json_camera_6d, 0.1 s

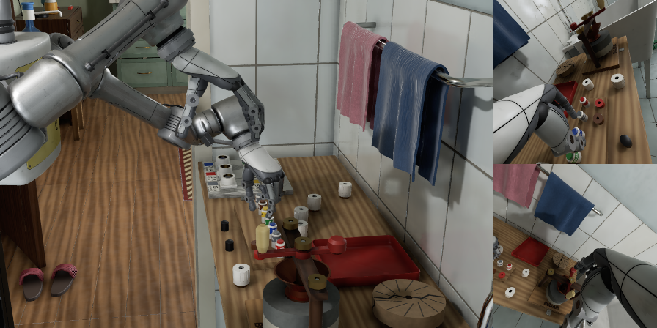R -46 -58 1082, 0 94 35, 100 2 -4, 104, tips 9 -10 133, 25 112 135, 7 113 135, -11 113 131. L 34 104 1478, -1 93 36, -73 -25 64, 22, tips 14 -24 134, 17 -77 136, 7 -46 80, -11 -44 71. Base. Camera 1492, 0 -94 -35
{"right": {"position": [-0.046, -0.058, 1.082], "rotation": [0.040, -0.349, 0.936, 0.999, 0.016, -0.037], "gripper": 0.104, "thumb": [0.009, -0.010, 0.133], "index": [0.025, 0.112, 0.135], "middle": [0.007, 0.113, 0.135], "ring": [-0.011, 0.113, 0.131]}, "left": {"position": [0.034, 0.104, 1.478], "rotation": [-0.689, 0.254, -0.679, -0.725, -0.250, 0.642], "gripper": 0.022, "thumb": [0.014, -0.024, 0.134], "index": [0.017, -0.077, 0.136], "middle": [0.007, -0.046, 0.080], "ring": [-0.011, -0.044, 0.071]}, "base": [0.000, 0.000, 0.000]}

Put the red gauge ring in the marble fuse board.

{"right": {"position": [-0.046, -0.057, 1.082], "rotation": [0.040, -0.350, 0.936, 0.999, 0.015, -0.037], "gripper": 0.104, "thumb": [0.009, -0.010, 0.133], "index": [0.025, 0.112, 0.135], "middle": [0.007, 0.113, 0.135], "ring": [-0.011, 0.113, 0.131]}, "left": {"position": [0.033, 0.125, 1.432], "rotation": [-0.732, 0.239, -0.638, -0.682, -0.255, 0.686], "gripper": 0.022, "thumb": [0.014, -0.023, 0.134], "index": [0.017, -0.077, 0.136], "middle": [0.006, -0.047, 0.079], "ring": [-0.011, -0.044, 0.071]}, "base": [0.000, 0.000, 0.000]}
